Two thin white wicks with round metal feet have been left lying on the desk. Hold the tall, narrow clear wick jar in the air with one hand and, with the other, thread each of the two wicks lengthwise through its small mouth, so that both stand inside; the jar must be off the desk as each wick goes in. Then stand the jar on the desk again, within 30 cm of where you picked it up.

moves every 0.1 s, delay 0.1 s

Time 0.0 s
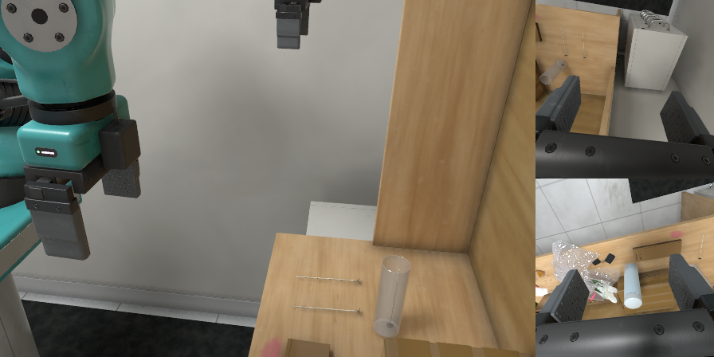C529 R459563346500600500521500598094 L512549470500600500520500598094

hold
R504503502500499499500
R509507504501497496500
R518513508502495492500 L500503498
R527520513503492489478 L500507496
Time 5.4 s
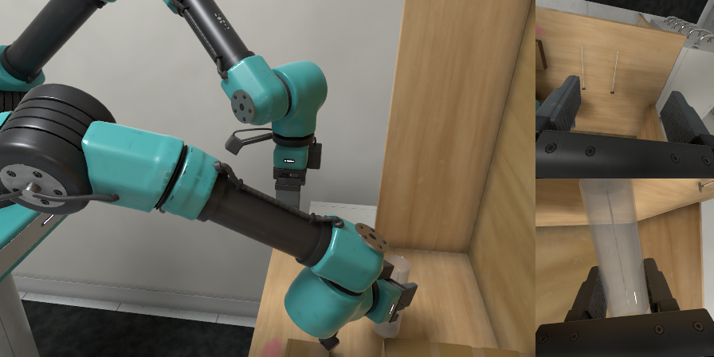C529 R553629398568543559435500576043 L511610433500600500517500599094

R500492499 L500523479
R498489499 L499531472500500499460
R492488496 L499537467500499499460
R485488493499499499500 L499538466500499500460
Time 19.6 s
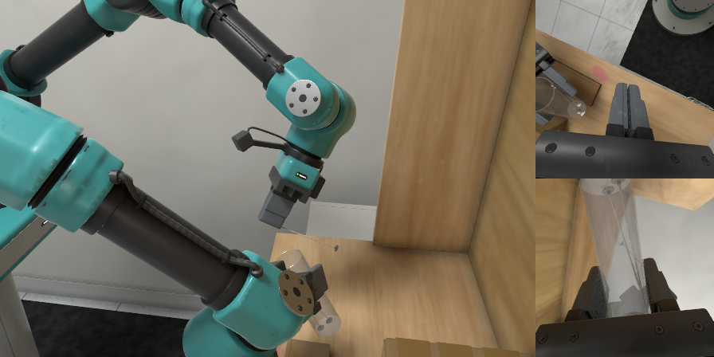C529 R515616387551529581418545535043 L500605409454583470487528595001

L490457480492494516500
L491459480492494516500
L492462481491494516500
L493469481491494516500
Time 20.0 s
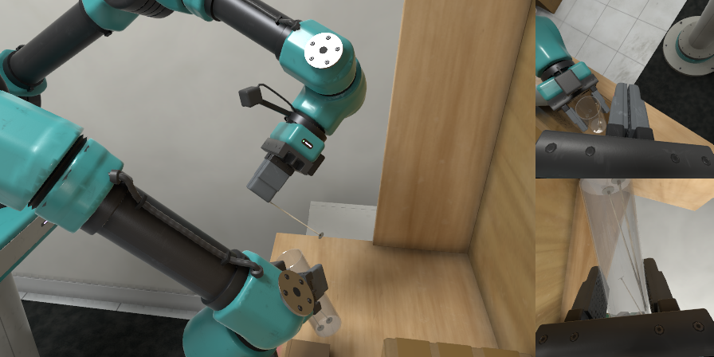C529 R515616387551529581418545535043 L496587401439566456472534590001

L494477481492495516500
L495485481492495515500
L495491483492494515500
L496494485493495514500
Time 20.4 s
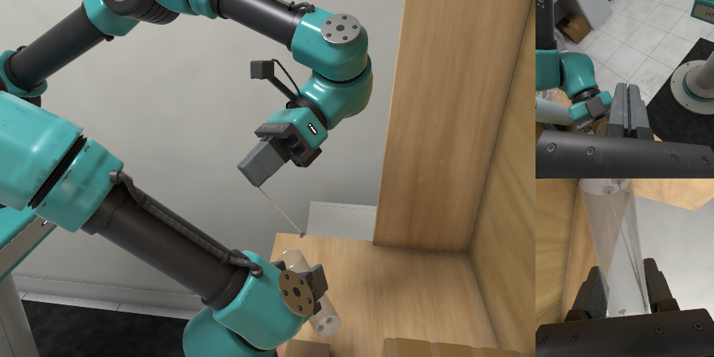C529 R515616387551529581418545535043 L493576393431546444458537583001

L497496487495496511500
L498497492496497507500
L499498496497498504500
L500500498499499502500
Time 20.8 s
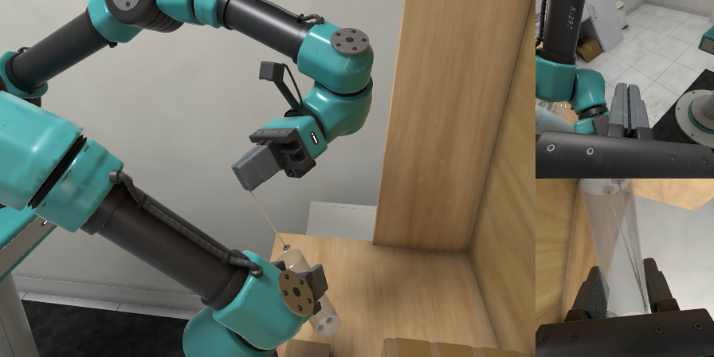C529 R515616387551529581418545535043 L491574387428529437447535577001

hold
hold
hold
L502503500
L504507499
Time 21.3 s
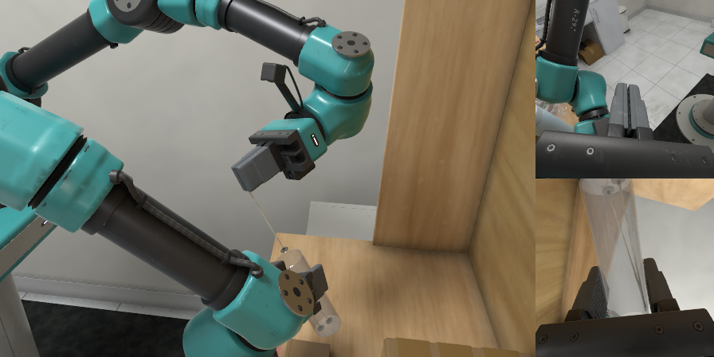C529 R515616387551529581418545535043 L491574387428527436446535576001

L507513499
L509518499
L511522498
L513525497
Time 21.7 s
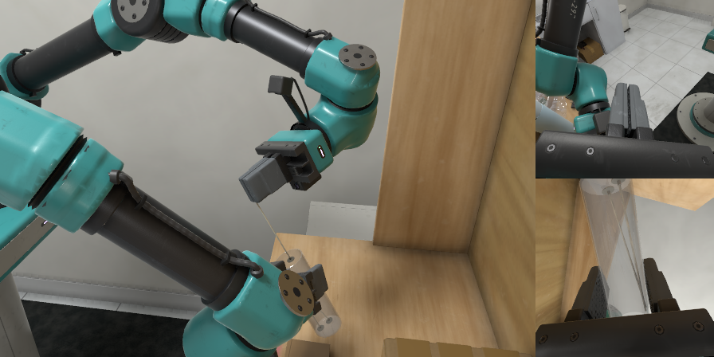C529 R515616387551529581418545535043 L494579386428527436446535576001

L514527498
L514528498
L514527498
L513525497
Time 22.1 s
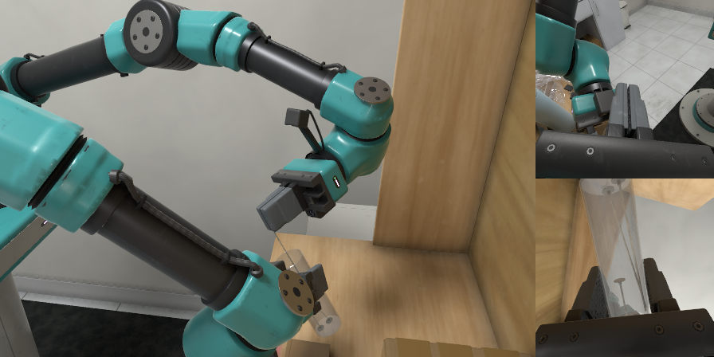C529 R515616387551529581418545535043 L500590385428527436446535576001

L509518498
L506512499500500500512
L503506500
L501502500
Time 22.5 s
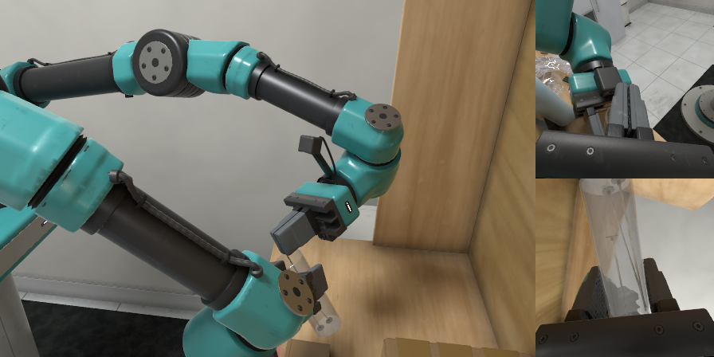C529 R515616387551529581418545535043 L504599385428527436446535576005

hold
hold
hold
L502497503
R501500500 L505494506
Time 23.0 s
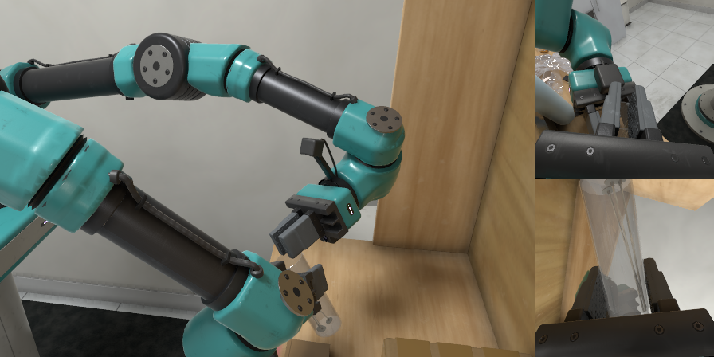C529 R515616387551529581418545535043 L505599385428527436446535576013

R504500501501502502500 L509489512
R509500503502504504500 L512485516
R517501506503507506500 L512481521
R524502507503509509500 L509479524
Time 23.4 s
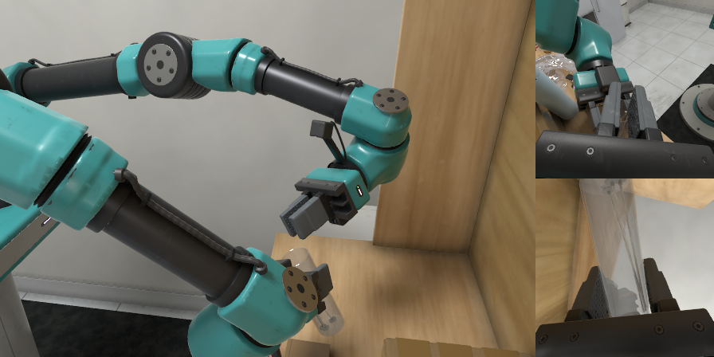C529 R518616388553529580418541539043 L509594390428528436446535576013

R528502508504511511500 L506477527
R531501509504512511500 L502479526500500500540
R531502509505513511500 L498483521500500500540
R531502509505513511500 L496487516500500500540
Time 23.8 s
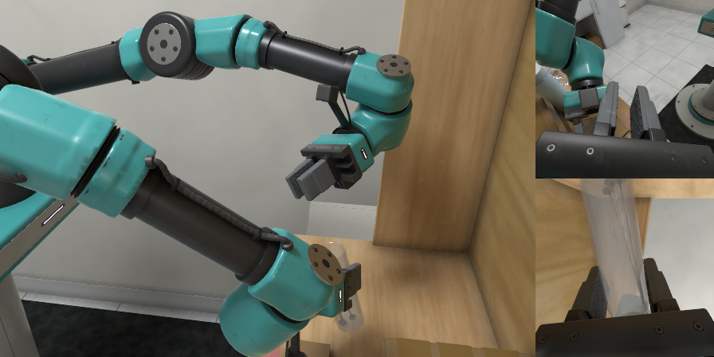C529 R530617391560533573420525554043 L511585401428528436446535576022

R531503509505513512500 L496492511500500500533
R530505509504512511500 L496496507
R530508509504511510500 L497497504
R527511508503509509500
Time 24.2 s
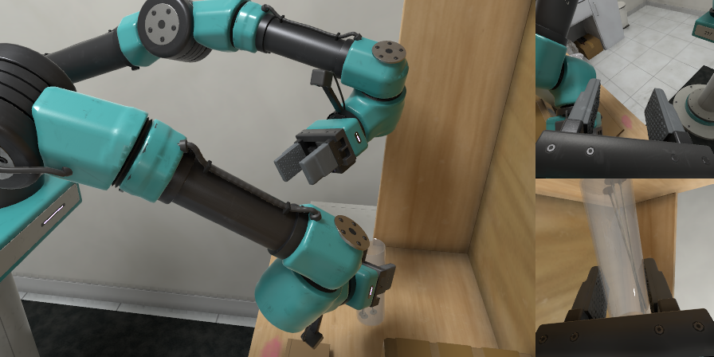C529 R544618395566539564429508570043 L509581406428527436445535576058

R522513507502507506500
R517514505501504503500
R509514503
R503513501500501500500
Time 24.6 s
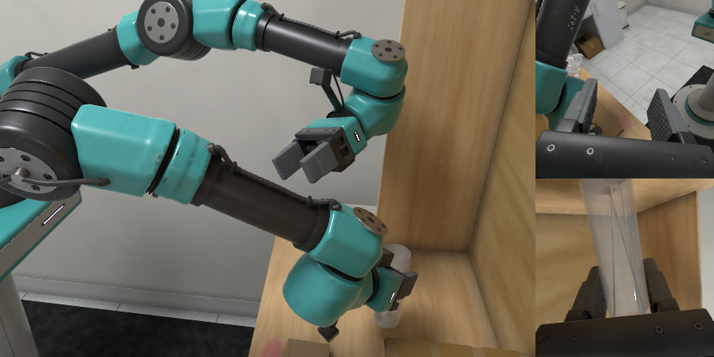C529 R552624398568543560434500575043 L509581406428527436445535576060

R501510500
R500509500
R500506500
R500503500
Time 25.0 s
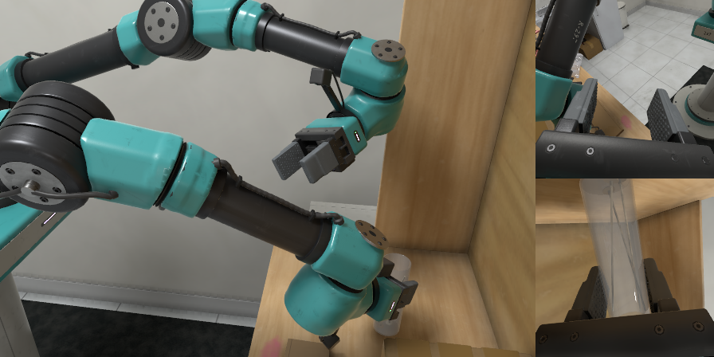C529 R553628398568543559435500576043 L509581406428527436445535576060

R500502500
hold
hold
R500500500500500500529
hold
